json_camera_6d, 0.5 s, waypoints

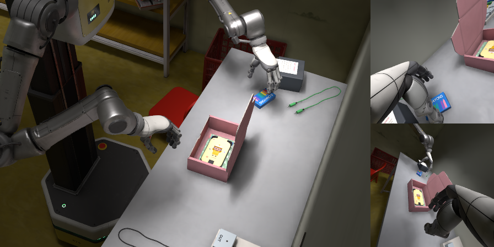R -72 64 1396, 16 69 71, 85 -46 26, 39, tips 14 23 134, 25 79 135, 6 79 135, -12 79 132. L 284 -156 1749, -10 72 69, -67 -56 49, 93, tips 10 3 134, 25 -105 135, 6 -106 135, -11 -106 131. Base. Camera 2152, 3 -67 -74
{"right": {"position": [-0.072, 0.064, 1.396], "rotation": [-0.503, -0.558, 0.660, 0.849, -0.462, 0.257], "gripper": 0.039, "thumb": [0.014, 0.023, 0.134], "index": [0.025, 0.079, 0.135], "middle": [0.006, 0.079, 0.135], "ring": [-0.012, 0.079, 0.132]}, "left": {"position": [0.284, -0.156, 1.749], "rotation": [-0.735, 0.410, -0.541, -0.671, -0.560, 0.487], "gripper": 0.093, "thumb": [0.010, 0.003, 0.134], "index": [0.025, -0.105, 0.135], "middle": [0.006, -0.106, 0.135], "ring": [-0.011, -0.106, 0.131]}, "base": [0.000, 0.000, 0.000]}

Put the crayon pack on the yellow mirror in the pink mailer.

{"right": {"position": [-0.072, 0.064, 1.396], "rotation": [-0.503, -0.558, 0.660, 0.849, -0.462, 0.257], "gripper": 0.039, "thumb": [0.014, 0.023, 0.134], "index": [0.025, 0.078, 0.135], "middle": [0.006, 0.079, 0.135], "ring": [-0.012, 0.079, 0.131]}, "left": {"position": [0.308, -0.159, 1.757], "rotation": [-0.747, 0.398, -0.532, -0.656, -0.567, 0.498], "gripper": 0.093, "thumb": [0.010, 0.003, 0.134], "index": [0.025, -0.105, 0.135], "middle": [0.006, -0.106, 0.135], "ring": [-0.011, -0.106, 0.131]}, "base": [0.000, 0.000, 0.000]}
